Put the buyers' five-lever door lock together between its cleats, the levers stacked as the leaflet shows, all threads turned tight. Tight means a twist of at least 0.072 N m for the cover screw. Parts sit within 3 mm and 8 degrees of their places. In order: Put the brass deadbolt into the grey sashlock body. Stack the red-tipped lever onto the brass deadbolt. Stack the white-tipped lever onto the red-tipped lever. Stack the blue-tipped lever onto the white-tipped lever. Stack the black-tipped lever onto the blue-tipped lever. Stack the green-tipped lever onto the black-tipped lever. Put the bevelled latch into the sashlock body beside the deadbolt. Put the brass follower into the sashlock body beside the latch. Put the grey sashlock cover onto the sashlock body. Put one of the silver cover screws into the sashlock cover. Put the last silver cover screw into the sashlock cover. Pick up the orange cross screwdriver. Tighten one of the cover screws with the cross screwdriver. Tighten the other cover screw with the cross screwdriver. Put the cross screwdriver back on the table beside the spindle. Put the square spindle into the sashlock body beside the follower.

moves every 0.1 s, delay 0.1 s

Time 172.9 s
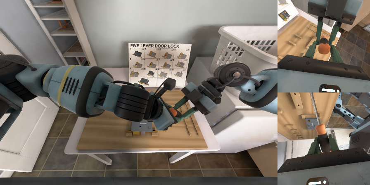C548 R534586300438575477535500406032e629554266 L532582299568568525535500406046e419539299 E500548

L488488495
L480481493
L473478492500500501500
R501504499502495497500 L466487496498500506500e473476489
R502509499503488493500 L461501502496500511500
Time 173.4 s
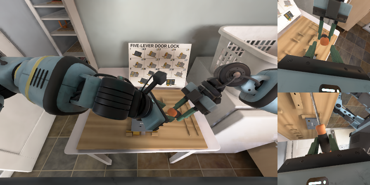C548 R534587300439576476537500407032e628554267 L520574296566571525535500406046e408531296 E500548

R505513499505482490500 L453512508494500516500
R508516498507478488500 L445520511493500519500
R513517498509476488500 L442521512492500521500
R516518498510476489500 L441520511492500522500e479492487
R520519499510476490500 L441520511492500522500e483491488
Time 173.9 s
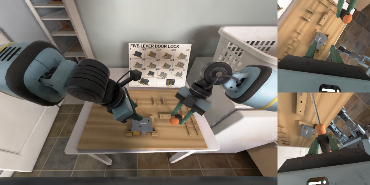C548 R539595299464588468567501426032e623554274 L495582300542590515535500406046e396526290 E500548

R523519501511476491500 L441520512492500522500
R526519503512476492500 L443518512492500521500
R529520505513477493500 L447517510493500519500
R532520508513477494500 L460513508495500515500
R533520511514476495500 L473508505497500511500e500497499
